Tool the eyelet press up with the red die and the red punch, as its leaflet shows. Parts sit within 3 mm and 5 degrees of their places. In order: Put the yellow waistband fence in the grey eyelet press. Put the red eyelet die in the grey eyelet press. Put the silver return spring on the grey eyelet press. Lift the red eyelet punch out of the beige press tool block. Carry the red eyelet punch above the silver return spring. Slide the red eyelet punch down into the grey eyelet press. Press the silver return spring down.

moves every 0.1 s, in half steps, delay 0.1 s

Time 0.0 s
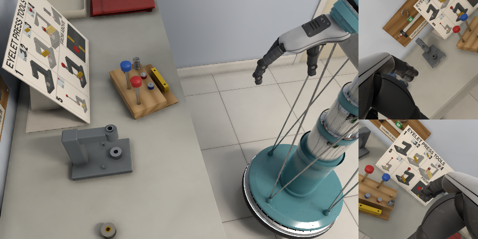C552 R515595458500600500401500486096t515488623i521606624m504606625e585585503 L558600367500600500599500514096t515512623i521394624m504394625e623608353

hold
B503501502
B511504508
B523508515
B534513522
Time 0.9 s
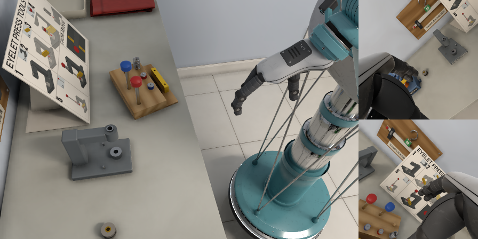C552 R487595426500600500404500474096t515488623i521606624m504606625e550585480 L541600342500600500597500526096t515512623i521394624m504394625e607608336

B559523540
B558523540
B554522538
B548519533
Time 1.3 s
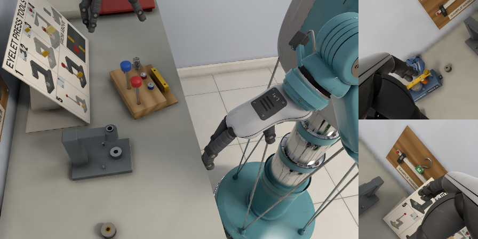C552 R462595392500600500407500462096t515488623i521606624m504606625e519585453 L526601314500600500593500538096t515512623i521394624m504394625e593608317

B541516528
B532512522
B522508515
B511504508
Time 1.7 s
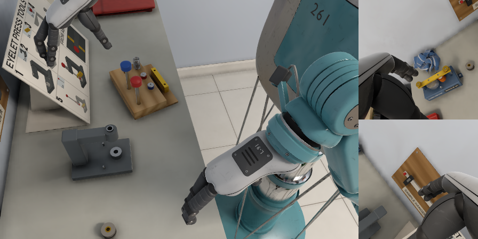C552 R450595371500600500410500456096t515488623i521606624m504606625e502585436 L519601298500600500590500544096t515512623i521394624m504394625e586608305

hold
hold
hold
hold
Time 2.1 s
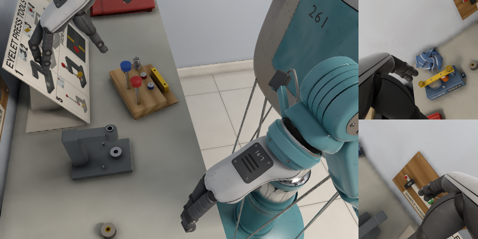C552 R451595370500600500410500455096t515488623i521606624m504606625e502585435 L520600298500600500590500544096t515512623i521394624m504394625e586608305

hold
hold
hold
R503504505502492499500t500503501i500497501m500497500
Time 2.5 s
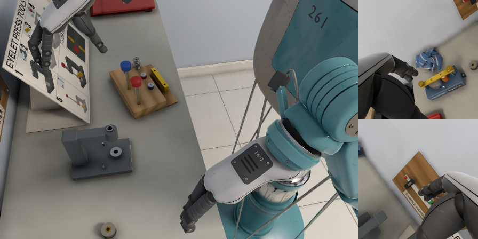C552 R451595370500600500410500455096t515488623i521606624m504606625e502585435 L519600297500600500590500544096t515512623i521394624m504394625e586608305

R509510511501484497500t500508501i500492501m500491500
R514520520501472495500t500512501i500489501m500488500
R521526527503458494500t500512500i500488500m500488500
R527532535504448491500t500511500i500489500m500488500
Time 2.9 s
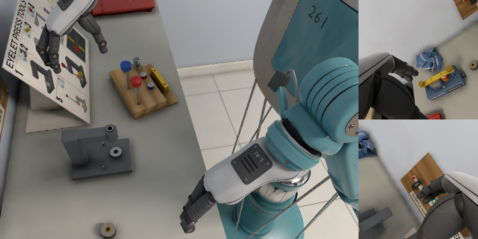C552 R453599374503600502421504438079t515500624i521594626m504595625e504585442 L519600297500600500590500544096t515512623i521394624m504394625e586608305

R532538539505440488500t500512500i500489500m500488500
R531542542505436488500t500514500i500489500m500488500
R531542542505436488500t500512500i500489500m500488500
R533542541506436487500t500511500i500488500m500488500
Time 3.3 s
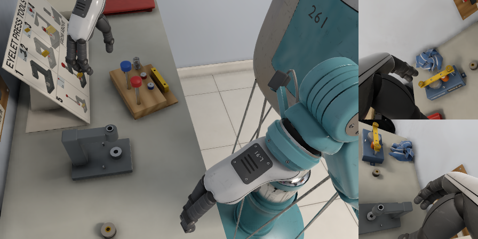C552 R461607383509599509458512410050t515514624i521580626m504580625e507583452 L519600297500600500590500544096t515512623i521394624m504394625e586608305

R533542541507436489500t500509500i500488500m500488500
R533544541507436492500t500509500i500494500m500495500
R535546540507436492500t500503500i500494500m500495500
R535548540509436492500t500503500m500496500
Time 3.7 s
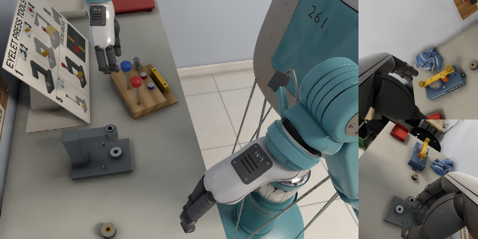C552 R468617392510598518504518402030t515524625i521569626m504570625e508582455 L519600297500600500590500544096t515512623i521394624m504394625e586608305

R535548540510436494500m500499500
R535548540510436494500t501509498i500494498m500497499
R536550542510436494500t500501500i500499500m500499500
R536552542511436496500t500506499i500496499m500497499
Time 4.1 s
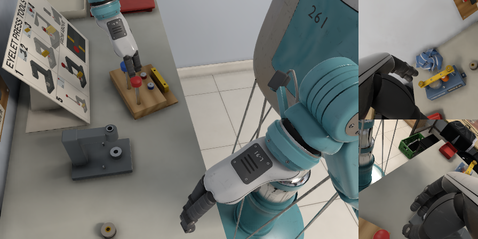C552 R475627401503596528550523416020t516529624i521564625m504566625e508581456 L519600297500600500590500544096t515512623i521394624m504394625e586608305

R536554542511436498500t499498501i500503501m500500501
R537556539512436500500m500501500
R538558541513436502500
R538558541513436502500t500499500i500501500
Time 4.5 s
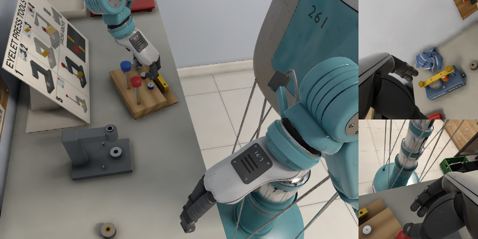C552 R483639410488593534582529451023t515528625i521566626m504566625e510582457 L519600297500600500590500544096t515512623i521394624m504394625e586608305

R537558543513436502500
R539560542513436502500
R539562542512436505500
R537560543512436505500
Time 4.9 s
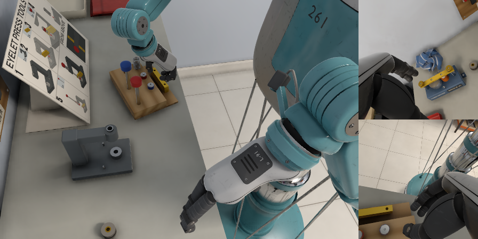C552 R490652419469590532594533497024t515527624i521566625m504567625e513584460 L519600297500600500590500544096t515512623i521394624m504394625e586608305

R537558543512438505500
R534554538509444504500
R528544532508454502500
R520532523505466501500
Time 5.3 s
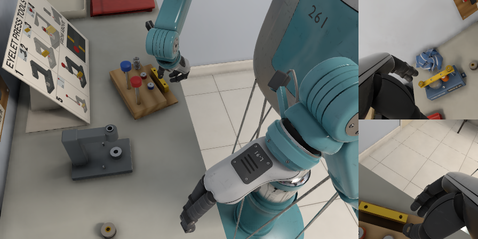C552 R497663427455586523586534538024t515527624i521566625m504567625e517584463 L519600297500600500590500544096t515512623i521394624m504394625e586608305

R513520514503478501500
R507510508503490501500
hold
R500500500500500500500
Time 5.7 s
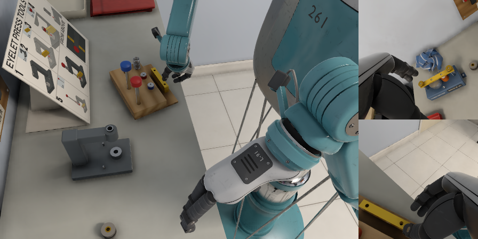C552 R498666429453586520581534547024t515527624i521566625m504567625e518585463 L519600297500600500590500544096t515512623i521394624m504394625e586608305

hold
R498502501
R494510506
R488518512
R484528516
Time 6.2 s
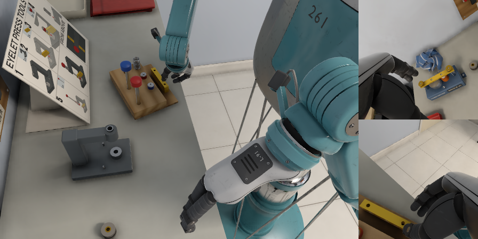C552 R497668430453586520582534547024t515527624i521566625m504567625e518585463 L519600297500600500590500544096t515512623i521394624m504394625e586608305

R481534518
R484530516
R489522509
R495518503
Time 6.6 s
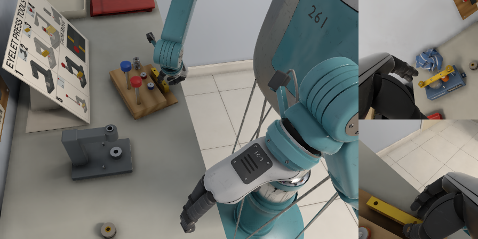C552 R494674433453586520582534547024t515527624i521566625m504567625e518586462 L519600297500600500590500544096t515512623i521394624m504394625e586608305

R497516502
R497516502
R497516502
R498510501
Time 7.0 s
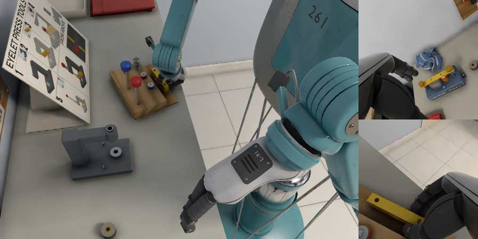C552 R493678434453586520582534547023t515527624i521566625m504566624e519588461 L519600297500600500590500544096t515512623i521394624m504394625e586608305

hold
hold
Rt500503500i500497500m500500502
Rt500505500i500495500m500498501
Rt500505500i500495500m500498501
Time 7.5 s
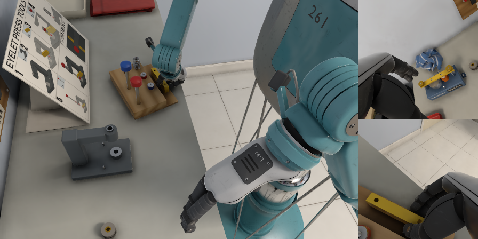C552 R493678434453586520582534547020t515529624i521564625m504564624e519588461 L519600297500600500590500544096t515512623i521394624m504394625e586608305

Rt500505500i500495500m500497501
Rt500505500i500495500m500497501
Rt500499500m500497501
Rt500504499i500497499m499500500
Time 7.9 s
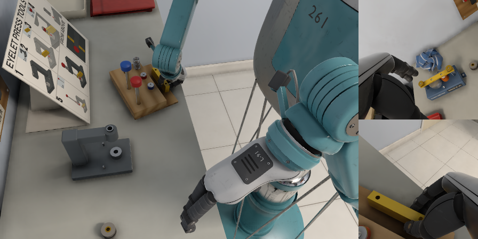C552 R493678434453586520582534547014t515531625i521560626m505561625e519588461 L519600297500600500590500544096t515512623i521394624m504394625e586608305

Rt501511497i500494498m500499499
Rt502518494i499491496m500498498
Rt502519494i499490496m500496499
R497500499i499488496m500495499
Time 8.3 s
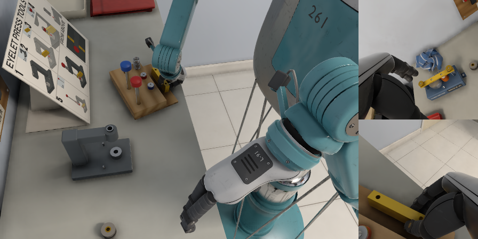C552 R493678434453586520582534547011t515534624i521560625m504561624e519588460 L519600297500600500590500544096t515512623i521394624m504394625e586608305

R499492498
R499480498m500495498
R498466501t501511497i499490497m500497499
R498458501
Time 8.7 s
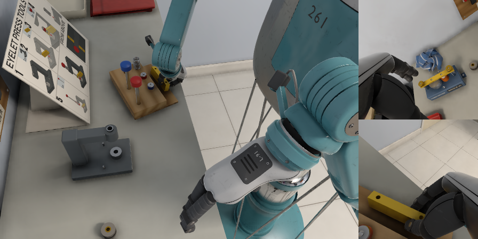C552 R493674434453586520581534547011t515534624i521560626m504561625e518586462 L519600297500600500590500544096t515512623i521394624m504394625e586608305

R500462500
R500472500t501512496i500490496
R500484500t501514495i500489496m500496498
Rt501516495i500488496m500495498
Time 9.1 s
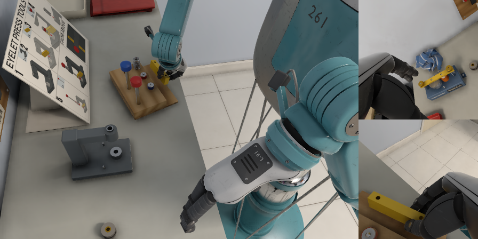C552 R493668434453586520582534547011t515534624i521560626m504561625e517583465 L519600297500600500590500544096t515512623i521394624m504394625e586608305

Ri499488496
Rt502516494
R500498500500502500500i499488495
R498486497500508500500
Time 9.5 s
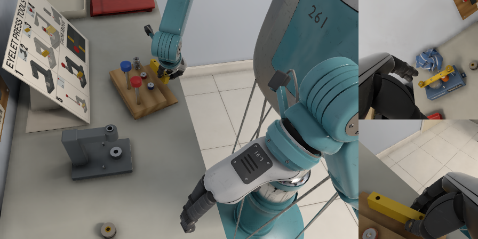C552 R493668434453586520582534546011t515534624i521560626m504561625e517583465 L519600297500600500590500544096t515512623i521394624m504394625e586608305

R495468491500516500500
R488446484501530497500
R482426478500542496500
R479412475500554496500
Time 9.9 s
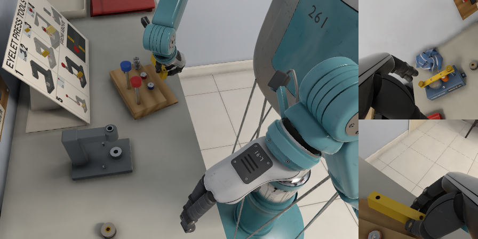C552 R491657431459587529590533528011t515534624i521559625m504561625e515580465 L519600297500600500590500544096t515512623i521394624m504394625e586608305

R475408473500562496500
R474414471500566496500e465472488
R473426469500568496500e462466487
R471440470498568497500e466464490
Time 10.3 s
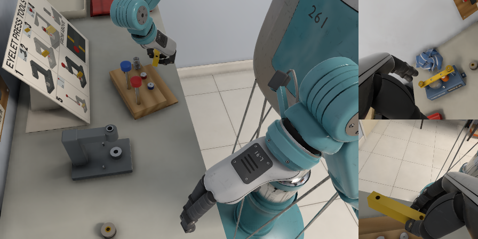C552 R486639425479588543594530483011t515534624i521559625m504561625e508575463 L519600297500600500590500544096t515512623i521394624m504394625e586608305

R472454472497566495500e477476492
R472466475495566496500t501513496i499489496
R473478474495566496500t501511497i499491497m500496498
R473488474494566497500
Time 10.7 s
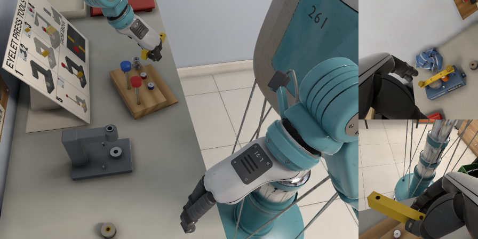C552 R481631420505589545575526440011t515534624i521559625m504561625e505572461 L519600297500600500590500544096t515512623i521394624m504394625e586608305

R473494474495566499500t501512497
R473498477495566499500t501512497m500497499
R474500476495566499500
R475500477495566499500t501514495i500489496m500496498
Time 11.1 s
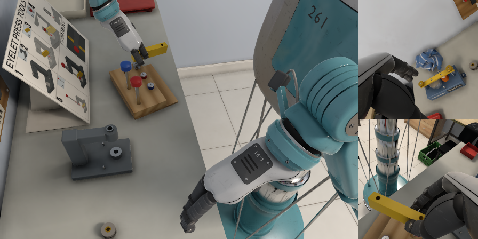C552 R476630414526591533538522410012t515534624i521560625m504561625e506572462 L519600297500600500590500544096t515512623i521394624m504394625e586608305

R475498477495566499500t501512496i500490497m501496499
R475498477494566497500t501514495m501496498
R476498479494566497500t501512497
R476498479495566499500t501514496i499489496
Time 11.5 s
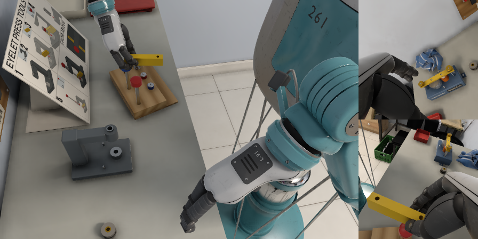C552 R472630408540591513491518402011t515534624i521559626m505561625e509572466 L519600297500600500590500544096t515512623i521394624m504394625e586608305

R478500478495566499500t502515495i499488495m500495498
R478508478493566500500t502517494
R480520477494566501500
R480538477496566500500
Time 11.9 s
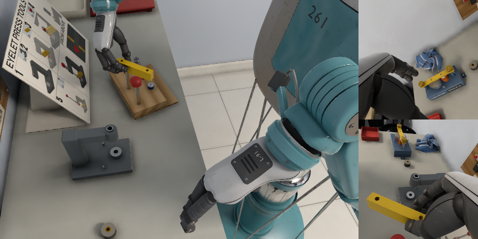C552 R467632402541591489445515417011t515534624i521559625m505561624e514571471 L519600297500600500590500544096t515512623i521394624m504394625e586608305

R481558479496566500500
R482582478495566503500
R483600475496566505500
R484606472496562505500e538578462
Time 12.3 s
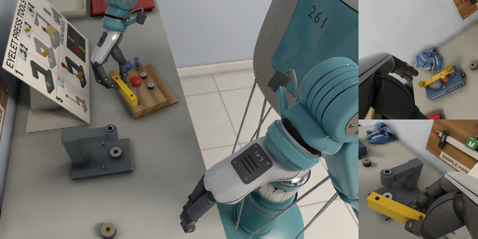C552 R462648397530590468413512453011t515534624i521559625m505561624e519578470 L519600297500600500590500544096t515512623i521394624m504394625e586608305

R484600468499558505500
R483580459500544504500
R480552449499528503500
R477530437501514502500
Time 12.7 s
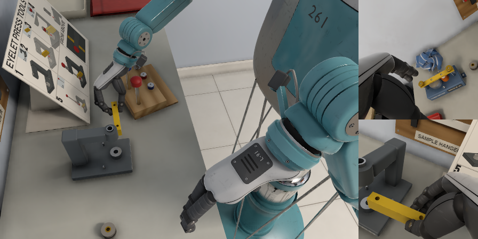C552 R458664388516590459402510483011t515534624i521559625m505561624e525595457 L519600297500600500590500544096t515512623i521394624m504394625e586608305

R474516427
R474508427
R476506435
R486508455
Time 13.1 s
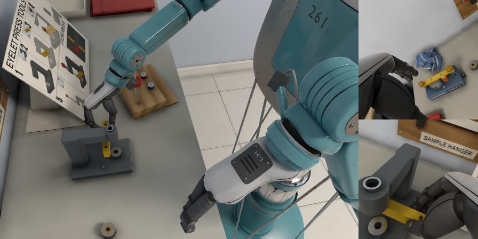C552 R452667373515590459402509485011t515534624i521559625m505561624e522600443 L519600297500600500590500544096t515512623i521394624m504394625e586608305

R493512476
R498516492t502513496i499489496
R499518498t502511497i499491497m500496499
R500512500
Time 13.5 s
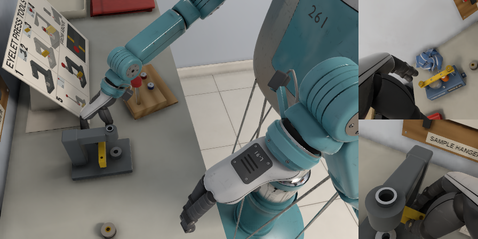C552 R451670370515590459402509485011t515534624i521559625m505561624e521601438 L519600297500600500590500544096t515512623i521394624m504394625e586608305

hold
R500500500
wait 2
R499506498499500498500
R496510498498498497500
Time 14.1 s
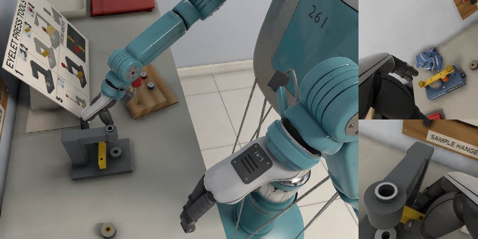C552 R451671370515590459402509485012t515533624i521559625m505561625e520601437 L519600297500600500590500544096t515512623i521394624m504394625e586608305

R496510498
R498510501
R500510500
R500508500
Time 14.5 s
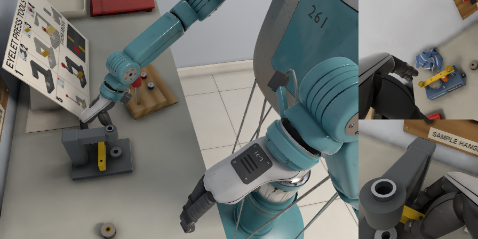C552 R451673370516590459402510484012t515533624i521559625m505561625e519600436 L519600297500600500590500544096t515512623i521394624m504394625e586608305

R500506500
hold
hold
hold
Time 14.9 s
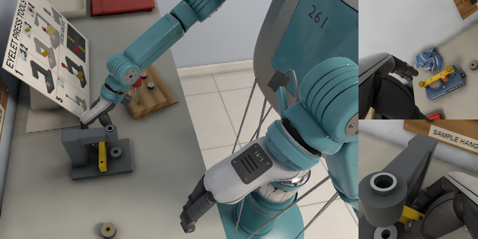C552 R451674370516590459402510484012t515533624i521559625m505561625e519600435 L519600297500600500590500544096t515512623i521394624m504394625e586608305

R500502500
R500506500
R500508500
R500508500t501509498i500493498m500497499
R500506500t500503499i500498499m500499499
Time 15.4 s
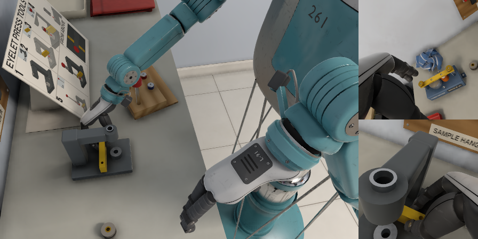C552 R451676370516590459402510484012t515533624i521559625m505561625e519601435 L519600297500600500590500544096t515512623i521394624m504394625e586608305

Rt500499500i500501500m500501500
Rt500499500i500501500m500502500
Rt500498500i500502500m500502500
Rt500498500i500502500m500503500
Rt500495500i500506500m500505500
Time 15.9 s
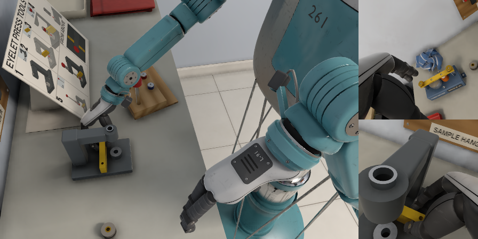C552 R451676370516590459402510484017t515531625i521562626m504563625e519601434 L519600297500600500590500544096t515512623i521394624m504394625e586608305

Ri500505500m500503501
hold
hold
R500498500
R501490502
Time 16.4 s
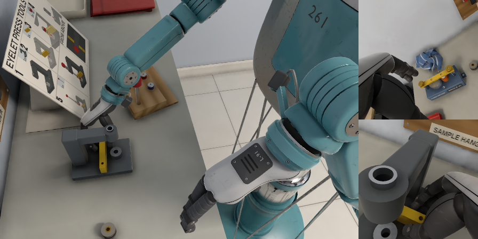C552 R451676370516590459402510484025t515526625i521567626m504566625e519601435 L519600297500600500590500544096t515512623i521394624m504394625e586608305

R499478505
R497470506
R494464510
R494454517
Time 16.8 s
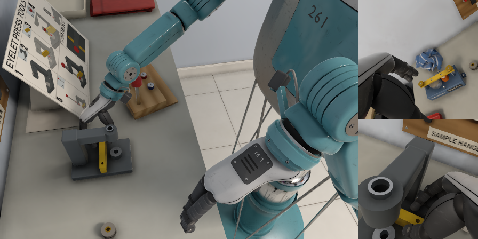C552 R450671371516590459402510484025t515526625i521567626m504566626e519600438 L519600297500600500590500544096t515512623i521394624m504394625e586608305

R492448523
R495460519
R497480511
R499494503
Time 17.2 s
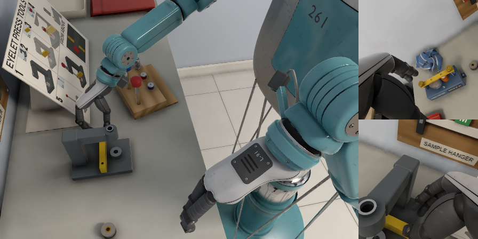C552 R449662375516590459402510484025t515526625i521567626m504566626e519597444 L519600297500600500590500544096t515512623i521394624m504394625e586608305

hold
hold
R500500500500498500500
hold
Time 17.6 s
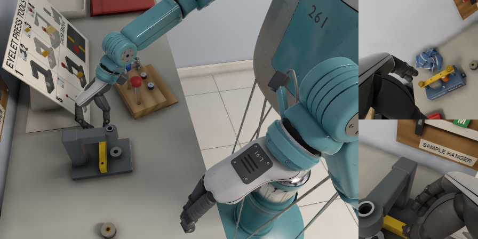C552 R449661375516590459402510483025t515526625i521567626m504566626e519597444 L519600297500600500590500544096t515512623i521394624m504394625e586608305

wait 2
Rt500496500i499506501m500497497
Rt500485502i498518502m500484486
Rt500473501i496529501m501477466
Rt501469499i495529498m502482456
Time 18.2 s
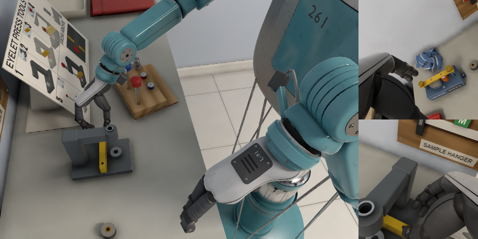C552 R449661375517590459402510483034t514518626i520579628m504556617e519597445 L519600297500600500590500544096t515512623i521394624m504394625e586608305

Rt501475497i496521496m501494466
Rm501500483
Rm500501494
Rm500500498
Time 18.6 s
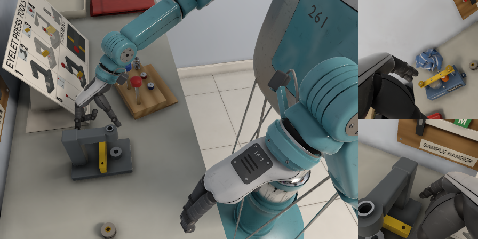C552 R449661375517590459402510483070t516489623i515605624m506544576e519597445 L519600297500600500590500544096t515512623i521394624m504394625e586608305

R500498500t500504501i500497501
R501486506502500499500t500510501i500492501
R501470513502500496500t500515501i500488501
R500446523506500494500t500513500i500489500
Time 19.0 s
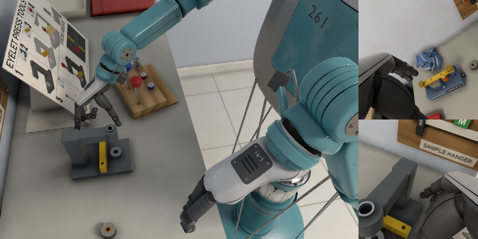C552 R449659376517590460402511483061t516495624i515598626m506544575e519596447 L519600297500600500590500544096t515512623i521394624m504394625e586608305

R499424531507498492500t500512500
R503402540508498491500t500513500i500493499e476452551
R504392546510496490500t500514500i500488500e474442555
R509396548514494492500t500512500i500488500
